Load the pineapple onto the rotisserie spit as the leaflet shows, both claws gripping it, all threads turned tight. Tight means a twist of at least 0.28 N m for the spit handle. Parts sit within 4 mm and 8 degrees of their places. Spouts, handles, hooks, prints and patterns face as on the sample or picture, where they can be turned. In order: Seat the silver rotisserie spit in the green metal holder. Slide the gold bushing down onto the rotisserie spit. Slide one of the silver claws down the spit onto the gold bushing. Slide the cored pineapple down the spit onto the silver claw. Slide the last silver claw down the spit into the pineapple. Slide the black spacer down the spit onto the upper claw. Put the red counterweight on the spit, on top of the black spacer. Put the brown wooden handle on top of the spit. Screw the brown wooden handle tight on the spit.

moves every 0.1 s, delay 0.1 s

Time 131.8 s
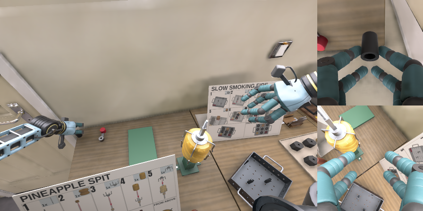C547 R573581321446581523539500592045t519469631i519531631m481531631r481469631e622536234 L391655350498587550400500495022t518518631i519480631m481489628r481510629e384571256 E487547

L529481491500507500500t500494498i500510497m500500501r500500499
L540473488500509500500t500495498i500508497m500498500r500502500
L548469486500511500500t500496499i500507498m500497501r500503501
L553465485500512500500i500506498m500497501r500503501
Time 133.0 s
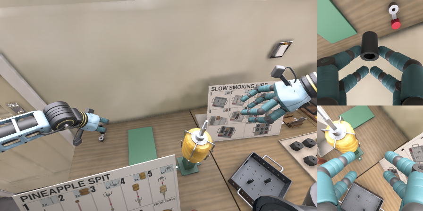C547 R573581321446581523539500592045t519469631i519531631m481531631r481469631e622537234 L439625337515587548405500531022t518518631i519480632m481490629r481508628e381559255 E487547

L555464485499513499500i500505498m500496501r500504501e513487521
L555464484500513499500r500503501e514485522
L555464484500513499500i500506498m500499500r500501500e519484524
L554464484500513499500t500494498i500510497m500504499r500496499e520485524
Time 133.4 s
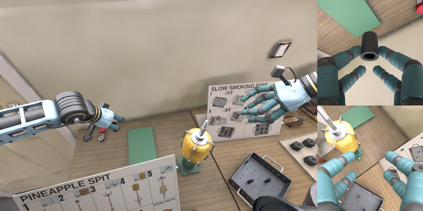C547 R573581321446581523539500592045t519469631i519531631m481531631r481469631e622537234 L458613332522587544411500546022t518518631i519480631m481485630r481513630e386555262 E487547

L554465485500512500500t500493498i500512496m500506498r500494498e524485526
L554464485500512500500t500492498i500513496m500506498r500494498e527482526
L554465484500512500500t500493498i500511497m500503499r500497499
L554464484500513499500t500494498i500510497m500499500r500501500
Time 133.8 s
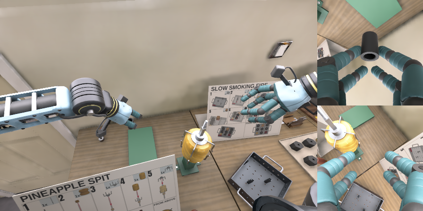C547 R573581321446581523539500592045t519469631i519531631m481531631r481469631e622537234 L478600327529587540419500558021t518518631i519481631m481489629r481509629e394549271 E487547

L554464484500512499500t500496499i500508498m500497501r500503501
L553464484500512499500i500506498m500495501r500504501
L553464484500512499500t500497499m500495501r500504501
L553465484500512499500t500497499i500505498m500496501r500504501
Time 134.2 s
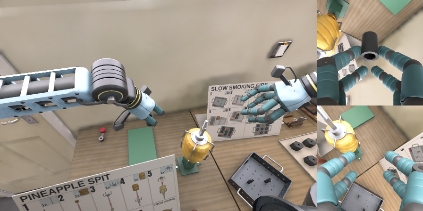C547 R573581321446581523539500592045t519469631i519531631m481531631r481469631e622537234 L497588322534587536428500570022t518518631i519480631m481488629r481510629e405543279 E487547

L554464484500512500500t500496499i500507498m500499501r500501501
L554464484500512499500t500494498i500510497m500504499r500497499
L553465484500512499500t500492497i500513496m500507498r500494498
L550469484500511499500i500512496m500505498
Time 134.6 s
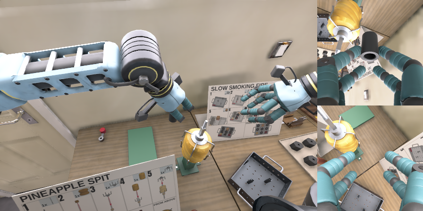C547 R573581321446581523539500592045t519469631i519531631m481531631r481469631e622537234 L517575316539587530439500580022t518518631i519480631m481485630r481512630e421537285 E487547

L546474485501510499500t500493498i500511497m500502499r500498499
L538483488501509499500t500495498i500509497m500499500r500501500
L528492491501507499500t500495499m500498501r500503501
L516500494t500496499i500508498m500497501
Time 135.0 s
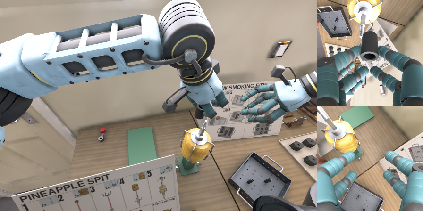C547 R572581321446581523539500592045t519469631i519531631m481531631r481469631e621537234 L534566311543587524450500587021t518518631i519480631m481490628r481508628e436533286 E487547

L507504496t500495499i500509498m500499501r500501501
hold
hold
Li500507497m500499500r500501500
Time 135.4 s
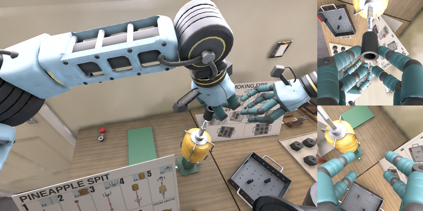C547 R572581321446581523539500592045t519469631i519531631m481531631r481469631e621537234 L538567310544587523453500588022t518518631i519481632m481488629r481510629e439533286 E487547

Lt500496499i500506498m500497501r500503501
Lt500497499i500505498m500496501
Li500505499r500503501
hold
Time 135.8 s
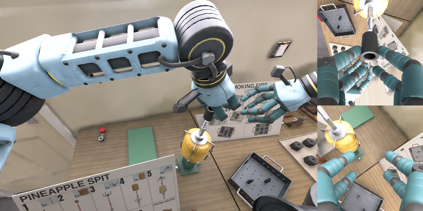C547 R572581321446581523539500592045t519469631i519531631m481531631r481469631e621537234 L539567310544587524453500588022t518518631i519480631m481485630r481512630e439533287 E487547

Lt500496499i500506498m500501500r500501500
L498499498i500508497m500502499r500498499
Lt500495498i500509497m500503499r500497499
hold
